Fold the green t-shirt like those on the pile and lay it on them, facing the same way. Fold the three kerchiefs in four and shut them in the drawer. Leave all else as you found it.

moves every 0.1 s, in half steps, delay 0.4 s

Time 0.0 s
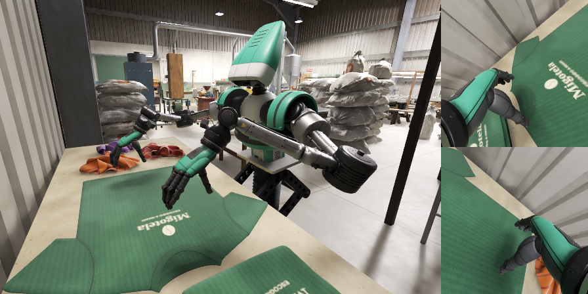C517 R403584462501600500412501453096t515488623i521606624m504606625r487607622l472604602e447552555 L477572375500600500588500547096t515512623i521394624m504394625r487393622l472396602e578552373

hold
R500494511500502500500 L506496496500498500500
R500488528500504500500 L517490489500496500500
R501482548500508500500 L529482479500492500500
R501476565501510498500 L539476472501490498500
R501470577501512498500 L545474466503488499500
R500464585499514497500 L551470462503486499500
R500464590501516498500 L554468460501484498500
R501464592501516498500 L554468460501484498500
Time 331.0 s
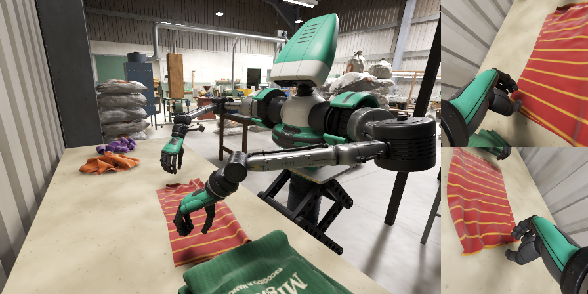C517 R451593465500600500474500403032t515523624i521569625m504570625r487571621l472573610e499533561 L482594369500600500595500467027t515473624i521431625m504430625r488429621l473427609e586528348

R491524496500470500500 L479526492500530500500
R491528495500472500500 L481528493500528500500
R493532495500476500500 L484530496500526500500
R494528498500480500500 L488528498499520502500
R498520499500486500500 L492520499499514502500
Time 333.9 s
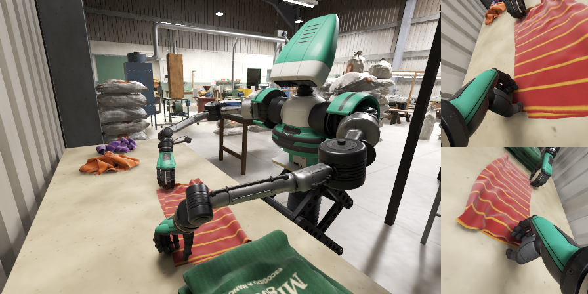C517 R446608461500600500523500403032t515523624i521570625m504570625r487571621l472573610e490540545 L470608365500600500568500427032t515477624i521430625m504430625r488429621l473427609e565544360

Rt500502500i500498500m500498500r500498500l500498500 Lt500497500i500502500m500503500r500502500l500502500
R499500497t500505500i500496500m500496500r500496500l500495500 L499510502t500495500i500505500m500505500r500505500l500504500
R500500496i500496500r500496500 L497510503l500505500
R500500496t500504500i500496500m500496500r500496500l501494500 L496510505t500495500i500505500m500505500r500505500l500505500
R500500496t500504500i500496500m500496500r500496500l501494500 L496510505t500495500i500505500m500505500r500505500l500506500
R500500496t500504500i500496500m500496500r500496500l500494500 L496510505t500494500i500505500m500505500r500505500l500506500
R500500496t500504500i500496500m500496500r500496500l500494500 L496510505t500494500i500505500m500505500r500505500l500506500
R500500496t500504500i500496500m500496500r500496500l500494500 L496510505t500494500i500505500m500505500r500505500l500506500
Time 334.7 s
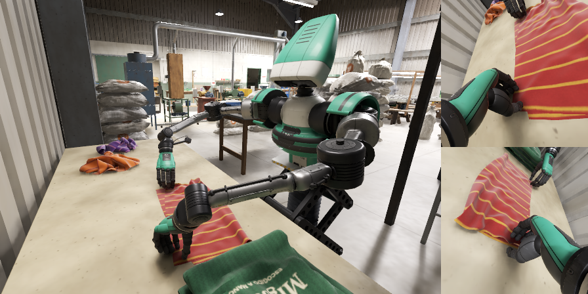C517 R446608461500600500523500403023t515528624i521566625m504566625r487567621l472568610e490540545 L470608366500600500568500427024t515475625i521435625m504435625r488434621l472432610e564544360

R500500496t500504500i500496500m500496500r500496500l500494500 L496510505t500493499i500505500m500505500r500505500l500506500
R500500496t500504500i500495500m500496500r500496500l500494500 L496510505t500492499i500506500m500505500r500505500l500506500
R500500496t500504500i500495500m500496500r500496500l500494500 L496510505i500506500m500505500r500505500l500506500
R500500496t499504500i500495500m500496500r500496500l500494500 L499510504t500495500i500505500m500505500r500505500l500506500
Rt499504500i500495500m500496500r500496500l500495499 Lt501495500i500506499m500505500r500505500l501505499
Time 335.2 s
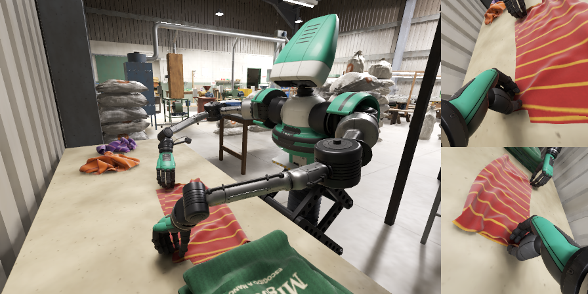C517 R446608460500600500522500403011t515534624i521560625m504560625r487560621l472558610e489540544 L468608367500600500568500427011t515469625i521442626m504443625r488442622l472442610e563544361

R501500498t500504500i500495500m500495500r500495500 Lt501493500i500506499m500505500r500505500
Rt500505500i500495499m500495500r500495500 Lt502491497i499505498m500502499r500505500
Rt500506500i500494499m500495500r500495500 Lt503476491i498513495m500506497l500501500
Ri500494498m500494499r500495500 Lt505463482i497519491m501510495
Rt501511496m500497498 Lt507462479i497519490m501511495
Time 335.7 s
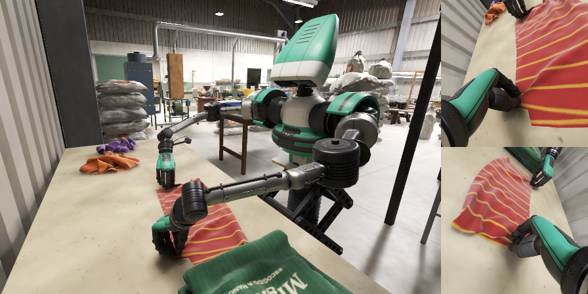C517 R446608459500600500522500403000t515539625i521553626m504554625r487554621l472550609e489540544 L468608368500600500568500427000t514464625i522450626m504451626r488450622l473450609e562544361

Rt503527489i498485494m500493496
Rt505540479i497478490m501489494 Lm499510494
Rt506541477i497476489m501488494 Lt507468481i497518490
hold
hold
